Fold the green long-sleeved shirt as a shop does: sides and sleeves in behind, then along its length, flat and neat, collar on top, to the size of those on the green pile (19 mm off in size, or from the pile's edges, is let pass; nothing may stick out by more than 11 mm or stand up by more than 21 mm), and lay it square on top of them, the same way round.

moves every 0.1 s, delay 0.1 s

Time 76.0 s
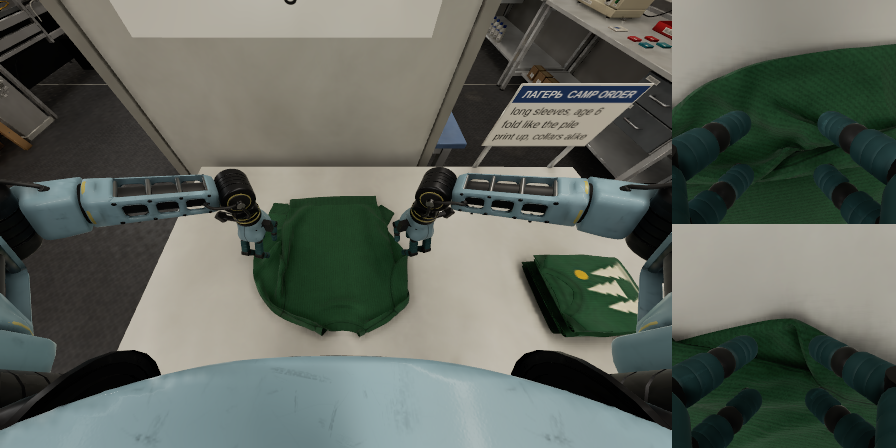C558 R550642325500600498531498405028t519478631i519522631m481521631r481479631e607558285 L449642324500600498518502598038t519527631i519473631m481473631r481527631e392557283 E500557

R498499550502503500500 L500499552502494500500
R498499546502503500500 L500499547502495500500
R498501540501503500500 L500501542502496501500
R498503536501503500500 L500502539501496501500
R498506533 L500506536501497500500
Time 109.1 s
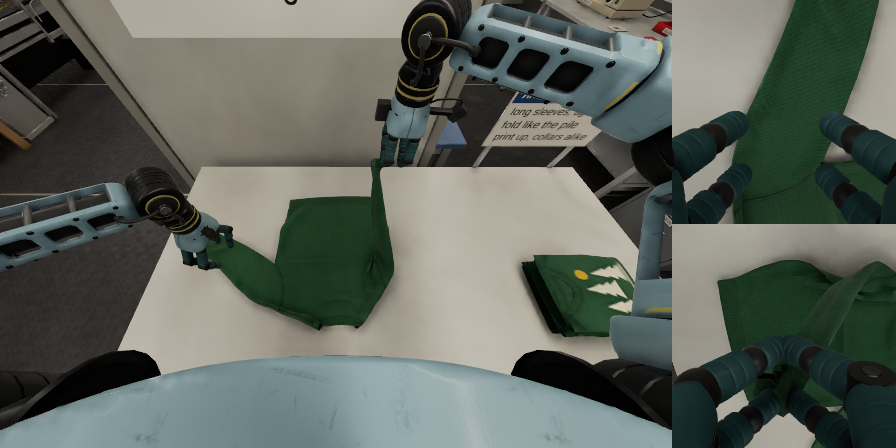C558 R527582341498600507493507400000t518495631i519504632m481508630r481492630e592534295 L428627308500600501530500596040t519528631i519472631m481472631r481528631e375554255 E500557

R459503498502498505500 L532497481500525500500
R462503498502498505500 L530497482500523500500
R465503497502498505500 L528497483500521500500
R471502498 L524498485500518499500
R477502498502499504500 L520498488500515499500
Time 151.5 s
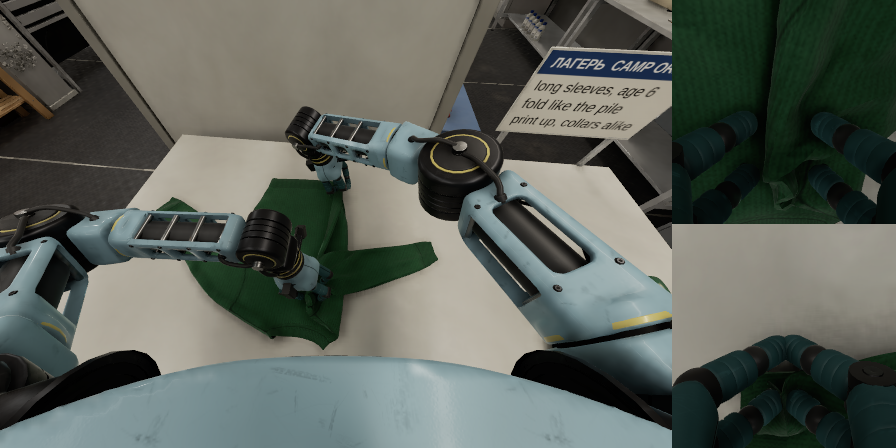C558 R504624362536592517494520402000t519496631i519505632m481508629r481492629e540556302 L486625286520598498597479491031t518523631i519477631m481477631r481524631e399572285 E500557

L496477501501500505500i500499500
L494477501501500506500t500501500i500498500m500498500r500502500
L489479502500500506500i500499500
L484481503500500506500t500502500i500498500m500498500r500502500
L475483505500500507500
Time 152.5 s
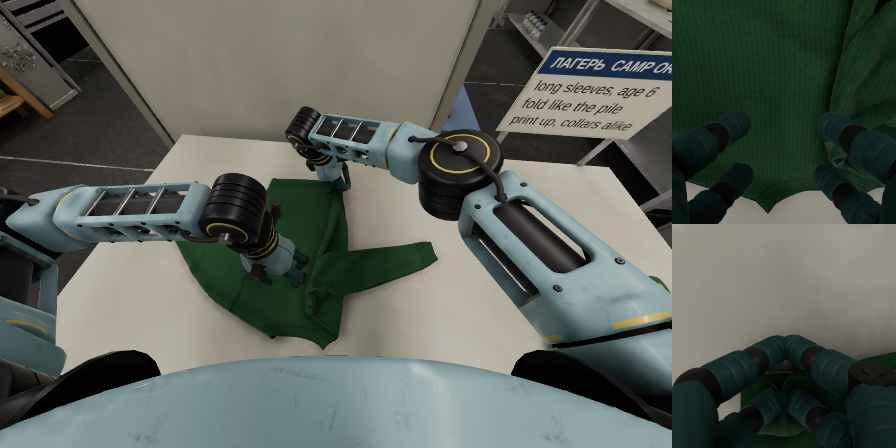C558 R504624362536592517494520402000t519496631i519505632m481508629r481492629e540555302 L471611290505600500599495491039t518527631i519473631m481472631r481527631e393563283 E500557

L480494503
hold
L497499500
hold
hold
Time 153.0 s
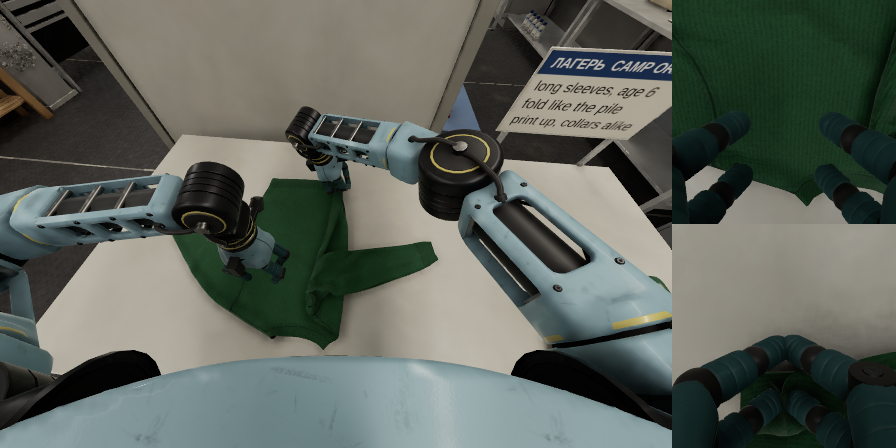C558 R504624362536592517494520402000t519496631i519505632m481508629r481492629e540556302 L463609291500600500600500491039t518528631i519472631m481472631r481528631e388560278 E500557

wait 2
R503499498 B500501500
R504499498 B500503500
R506499498 B501504500
R506500498 B501505500
R508500499 B501505501
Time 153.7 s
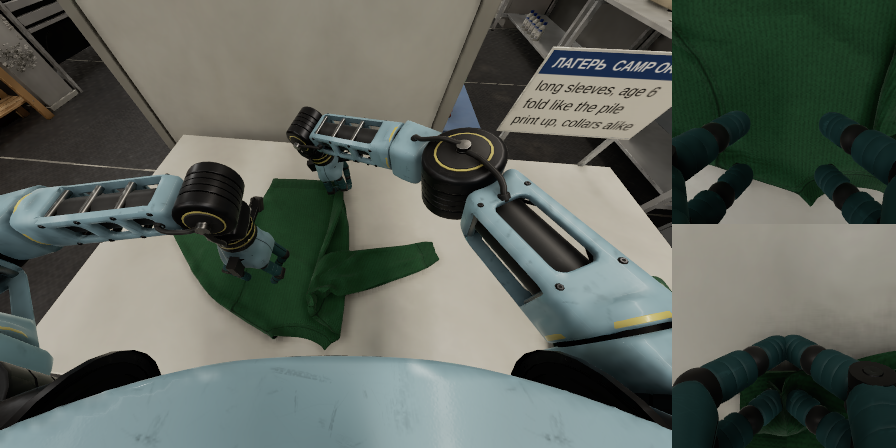C558 R504624361536592517494520402000t519496631i519505632m481508629r481492629e541555302 L463609291500600500600500491039t518528631i519472631m481472631r481528631e388560278 E500557

R510500498 B500506501
R511499498 B501507500
R513499497 B501509500
R513499497 B501510500
R514500498 B501510501
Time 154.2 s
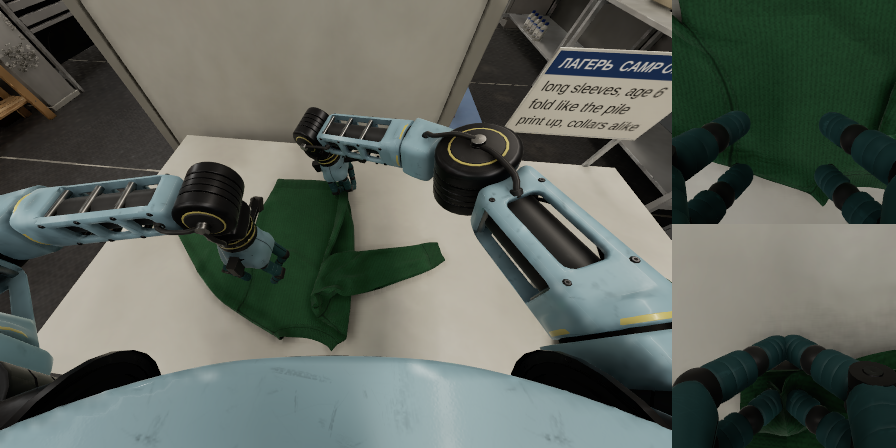C558 R508624361536592517494520402000t519496631i519505632m481508629r481492629e545554304 L463609291500600500600500491039t518528631i519472631m481472631r481528631e388560278 E500557

R515499497 B502511501
R517499497 B502512501
R518499497 B502513500
R519500496 B501513500
R521499496500501500500 B502514501
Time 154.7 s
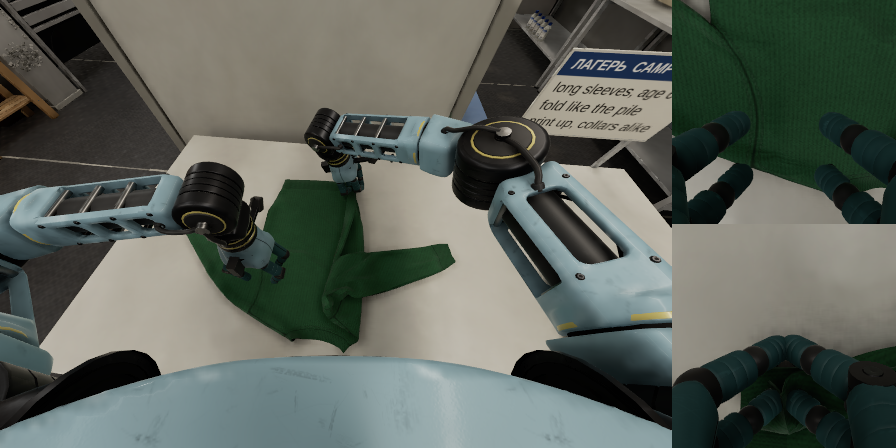C558 R514624360536592517494520402000t519496631i519505632m481508629r481492629e552553305 L463609291500600500600500491039t518528631i519472631m481472631r481528631e389560278 E500557

R522499496 B502514501
R522499496 B502515501
R522500497 B502516501
R523499496 B502517501
R523499496 B502517501
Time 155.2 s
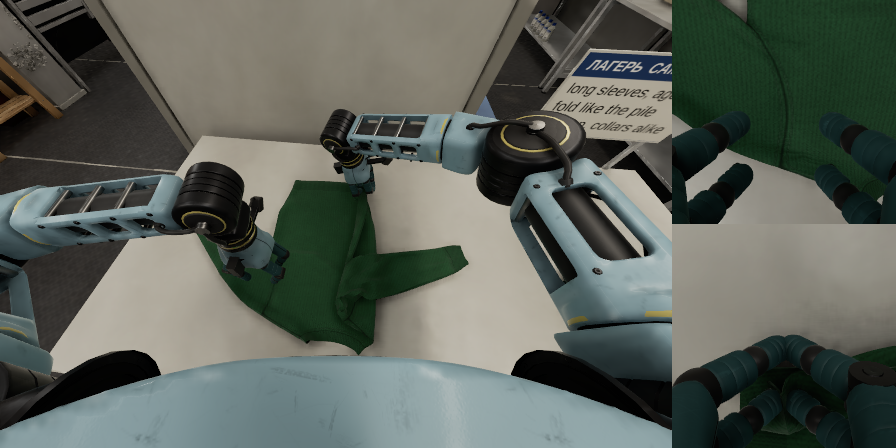C558 R522624359536592517494520402000t519496631i519505632m481508629r481492629e561551305 L463609291500600500600500491039t518528631i519472631m481472631r481528631e389560278 E500557

R524500496 B502517501
R525500495 B502517501
R525500496 B502517501
R526499496 B502517501
R526499496 B503518501
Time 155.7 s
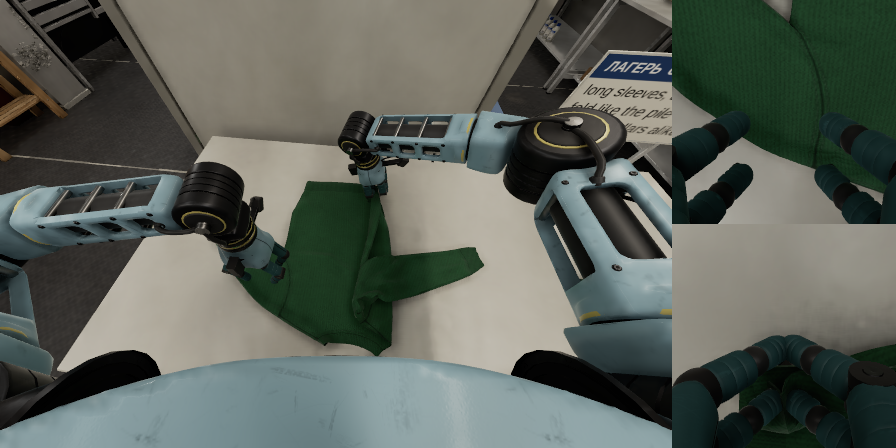C558 R531624358536592517494520402000t519496631i519505632m481508629r481492629e570550304 L463609291500600500600500491039t518528631i519472631m481472631r481528631e389560278 E500557

R526499496500501500500 B503518501
R525500495 B502518501
R525500495 B502518501
R526499495 B502518501
R526499496 B503518501
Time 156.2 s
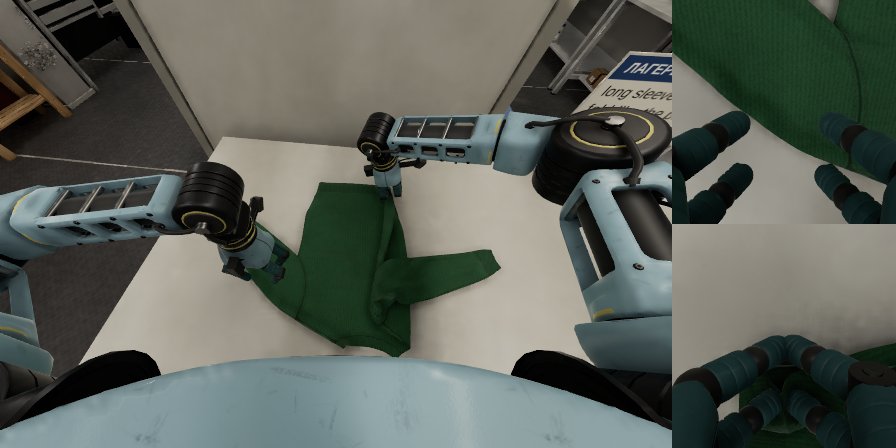C558 R541624357536592517493521402000t519496631i519505632m481508629r481492629e579548303 L463609291500600500600500491039t518528631i519472631m481472631r481528631e389560278 E500557

R525500496 B502518501
R524500496 B502517501
R524499495 B502517501
R524499495 B502516501
R524499496 B502516500
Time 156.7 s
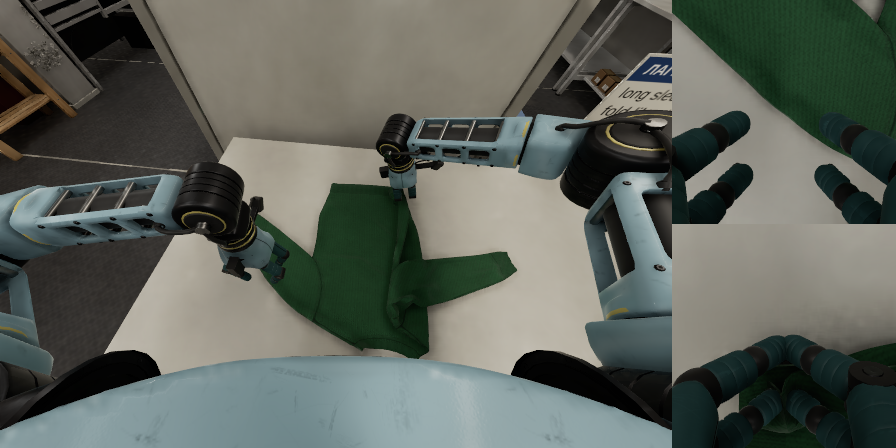C558 R550624356536592517493521402000t519496631i519505632m481508629r481492629e586548300 L463609291500600500600500491039t518528631i519472631m481472631r481528631e389560278 E500557

R522500496 B502515501
R521500496 B502515501
R520500496500501500500 B502515501
R520499496 B502514500
R519499496e510495494 B502513501
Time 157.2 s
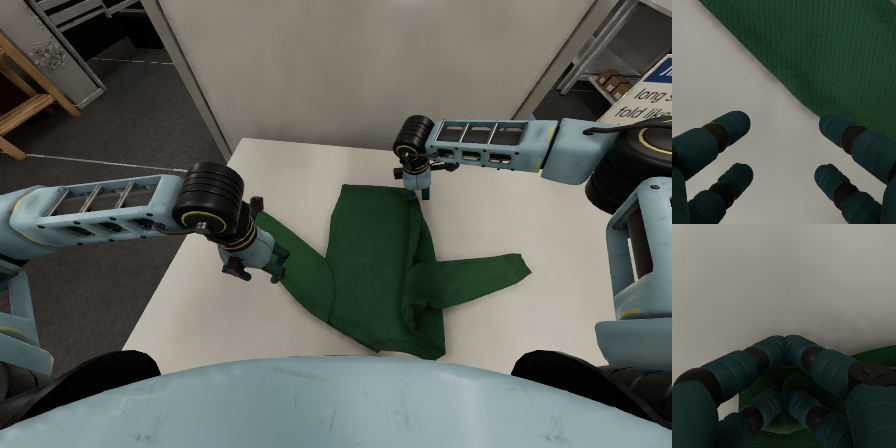C558 R559624354536592516492520402000t519496631i519505632m481508629r481492629e593547297 L463609291500600500600500491039t518528631i519472631m481472631r481528631e389560278 E500557

R518499497e509495494 B502512501
R517499497e508497495 B502512501
R516500497 B501511500
R514499497 B501510500
R513500497 B501509500
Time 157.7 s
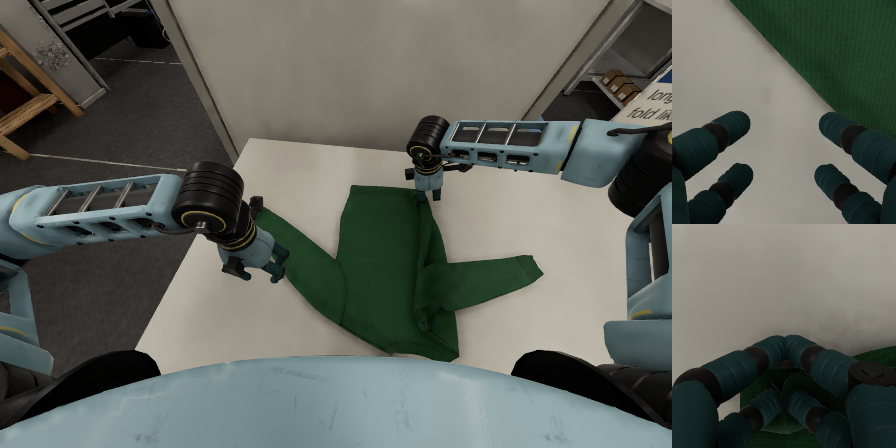C558 R565624353536592516492520402000t519496631i519505632m481508629r481492629e597546294 L463609291500600500600500491039t518528631i519472631m481472631r481528631e388560278 E500557

R512499497 B501508501
R511500498 B501507501
R509499498 B501506500
R508500498 B501505500
R506499498 B500504500
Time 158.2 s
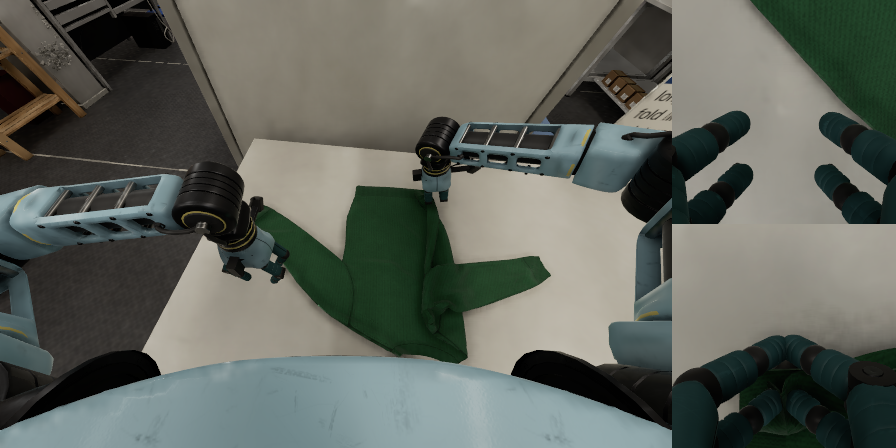C558 R570624353536592516492520402000t519496631i519505632m481508629r481492629e600546292 L463609291500600500600500491039t518528631i519472631m481472631r481528631e388560278 E500557

R505499498 B500503500
R504499498
hold
hold
hold
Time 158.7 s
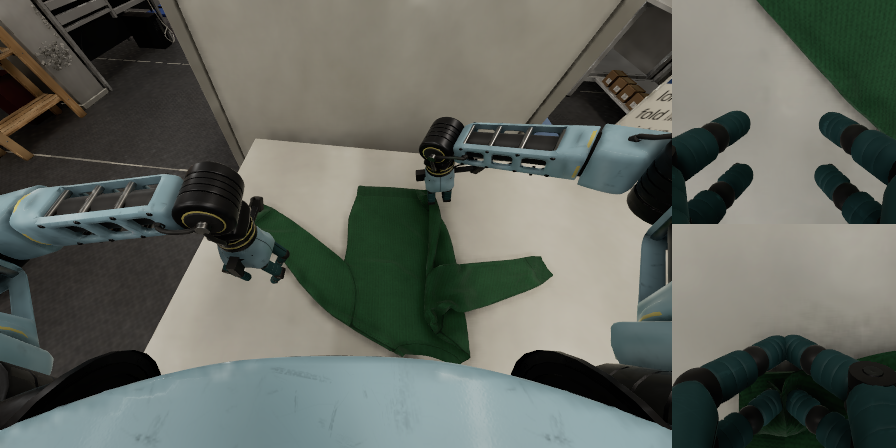C558 R571624353536592516492520402000t519496631i519505632m481508629r481492629e601546291 L463609291500600500600500491039t518528631i519472631m481472631r481528631e388560278 E500557

hold
R502495499499500498500
R505490499498501496500
R509485499497501493500
R511482498496502491500
R513480498496502489500
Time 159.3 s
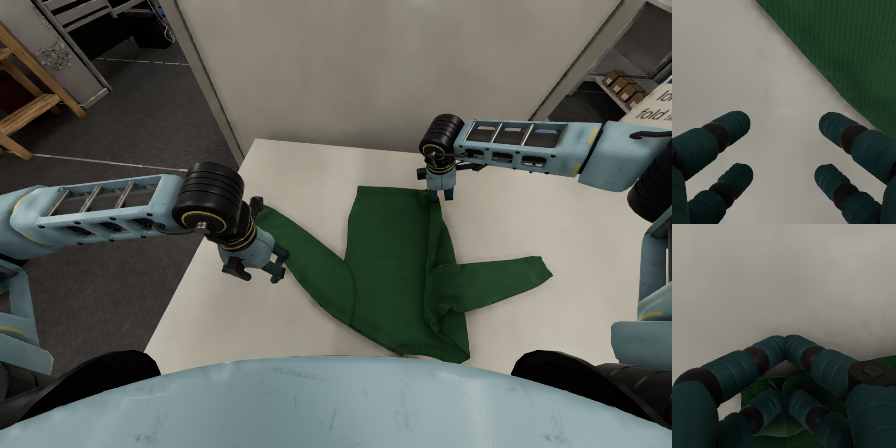C558 R573622353539591515492519402000t519496631i519505632m481508629r481492629e600545291 L463609291500600500600500491039t518528631i519472631m481472631r481528631e388560278 E500557

R513480498495502487500
R513483499495502486500
R512488499495502485500
R510493499496502484500
R509498498496502483500
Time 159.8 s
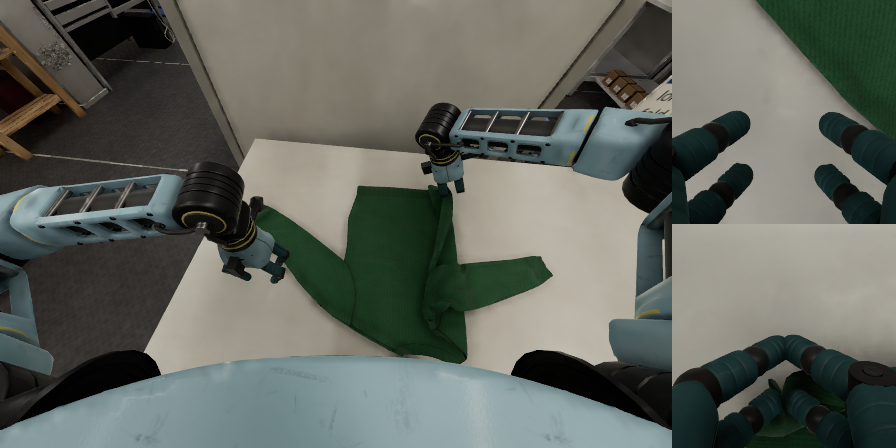C558 R578615352553584508492514401000t519496631i519505632m481508629r481492629e596542294 L463609291500600500600500491039t518528631i519472631m481472631r481528631e388560278 E500557

R508502498496502482500
R507505498496502481500
R505506498496502481500
R503505499496501482500
R500504499497501484500
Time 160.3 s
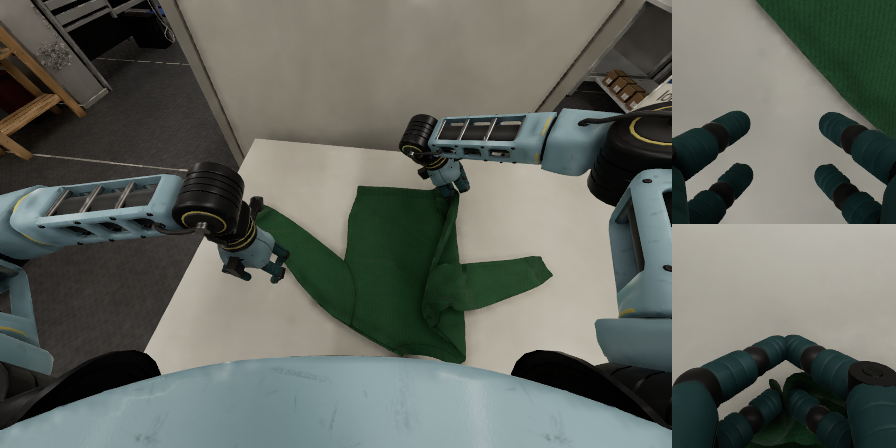C558 R582615352572569502493510401000t519496631i519505632m481508629r481492629e588544299 L463609291500600500600500491039t518528631i519472631m481472631r481528631e388560278 E500557

R496503500497501485500
R492502501498501486500
R488501501498501487500
R486500502498501489500
R485501501498501492500
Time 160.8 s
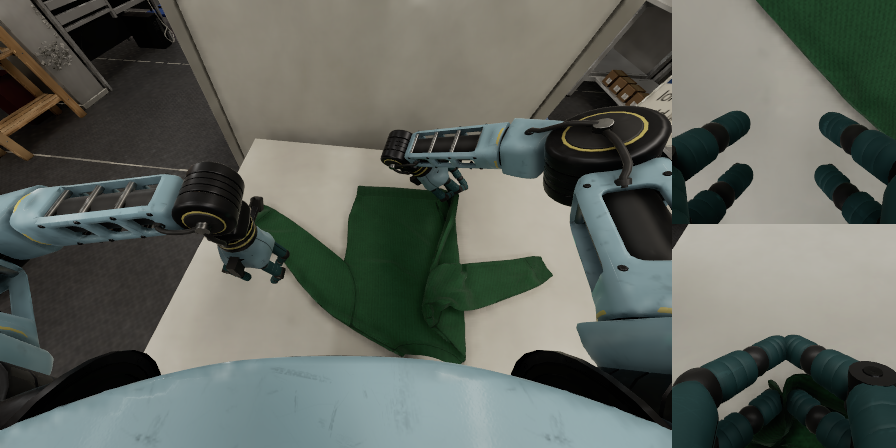C558 R580616352585553498493508401000t519496631i519505632m481508629r481492629e578549303 L463609291500600500600500491039t518528631i519472631m481472631r481528631e388560278 E500557

R486502501499500494500
R486504500500500496500
R487506500500500496500
R487508501
R489508500500500498500
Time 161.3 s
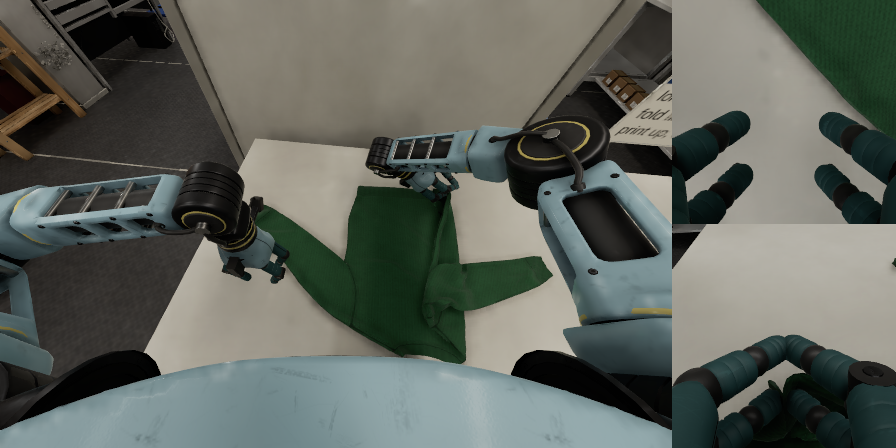C558 R575617353589545497493507401000t519496631i519505632m481508629r481492629e569553304 L463609291500600500600500491039t518528631i519472631m481472631r481528631e388560278 E500557

R491507500
R495505499
hold
R499501499
hold
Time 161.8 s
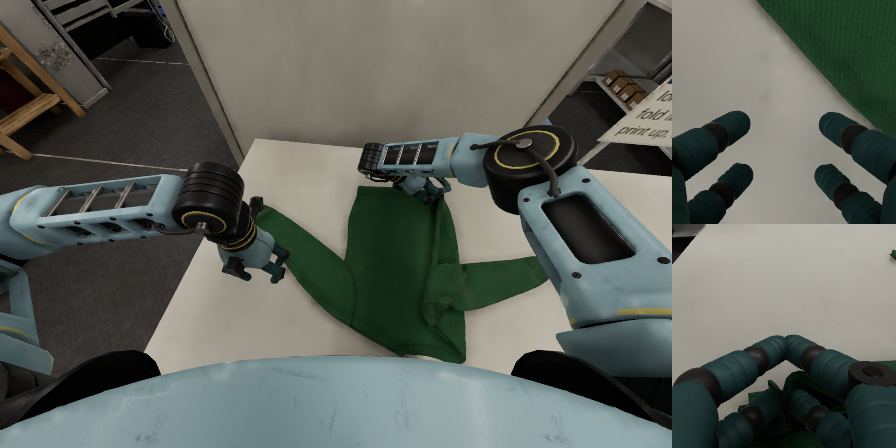C558 R572620353590544497493507401000t519496631i519505632m481508629r481492629e565556305 L463609291500600500600500491039t518528631i519472631m481472631r481528631e388560278 E500557

hold
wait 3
R498498498
R495498498
R492497497
R490497497
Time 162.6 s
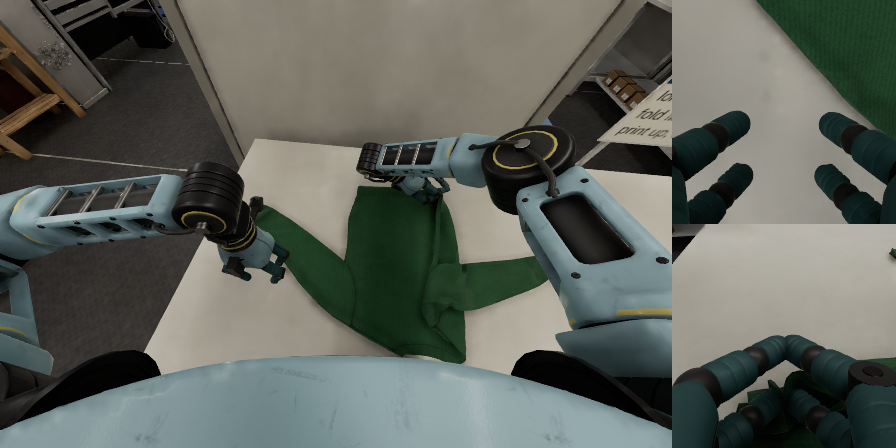C558 R571620353590544497493507401000t519496631i519505632m481508629r481492629e565556305 L463609291500600500600500491039t518528631i519472631m481472631r481528631e388560278 E500557

R490499497
R490500497
R491503498
R492504498
R494504499
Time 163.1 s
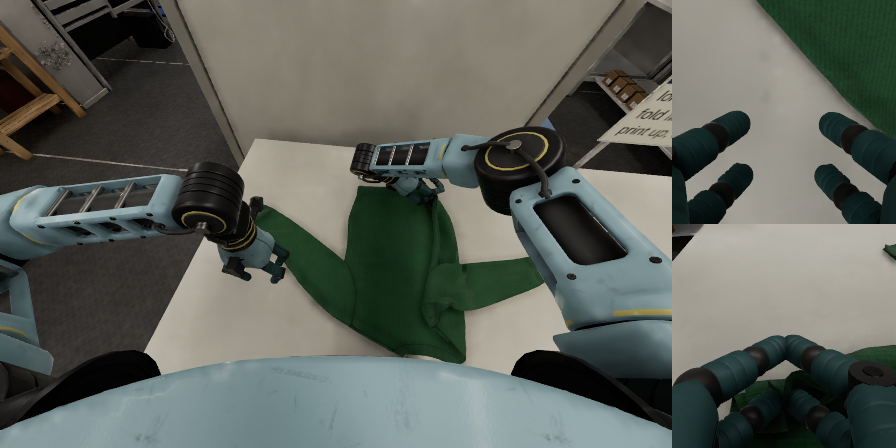C558 R567620352590544497493507401000t519496631i519505632m481508629r481492629e562556305 L463609291500600500600500491039t518528631i519472631m481472631r481528631e388560278 E500557

R495504499
hold
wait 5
R500500499
hold
hold
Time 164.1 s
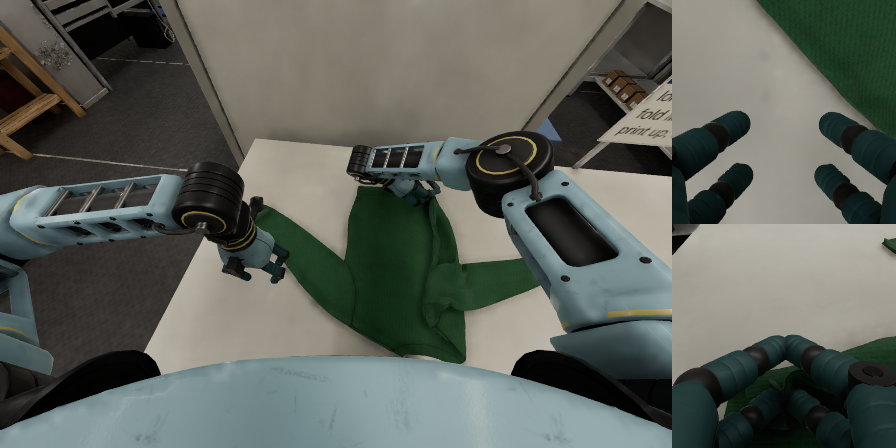C558 R565621352590544497493507401000t519496631i519505632m481508629r481492629e560558305 L463609291500600500600500491039t518528631i519472631m481472631r481528631e388560278 E500557

hold
Ri500464472m500469479
Rt500517489i500472481m500476486r500524486
R500500500499501500500t500503496i500491493m500491496r500508496
R500500501t500493500i500505499m500503501r500497501
R500500502t500489501i500511500m500509502r500491502
R501500502499500501500t500492501i500509501m500508502
R501500501499500501500t500490500i500511500m500511501r500489501
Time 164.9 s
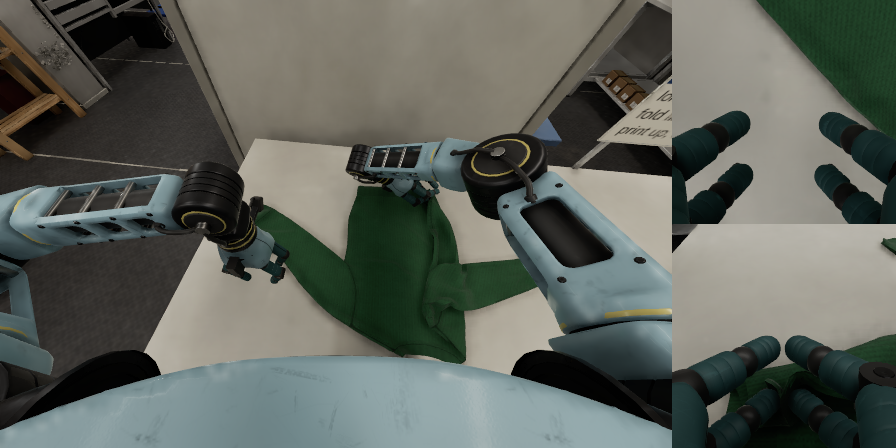C558 R565621353590544495492506401006t519488631i519511631m481512630r481488630e559559305 L463609291500600500600500491039t518528631i519472631m481472631r481528631e388560278 E500557

R501500501499501502500t500495500i500506500m500505500r500494500
R501500501t500493500i500507500m500506500r500494500
R501500502499501502500t500495500i500506500m500505500r500495500
hold
R500499501500500502500t500497500i500503500
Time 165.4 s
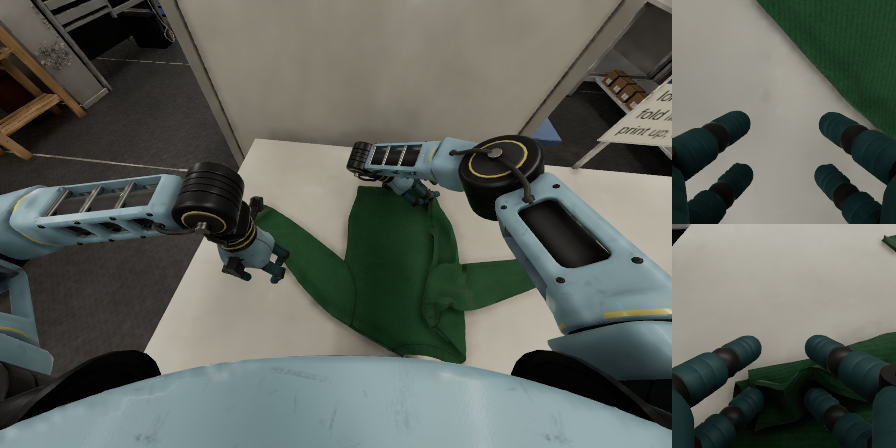C558 R565622354589546494491505401026t519479631i519521631m481521631r481478631e558559305 L463609291500600500600500491039t518528631i519472631m481472631r481528631e388560278 E500557

R497498501500500503500i500502500
R494497501501500504500m500501500r500499500
R489495502501500505500
R485493502501500507500
R482491502501499508500
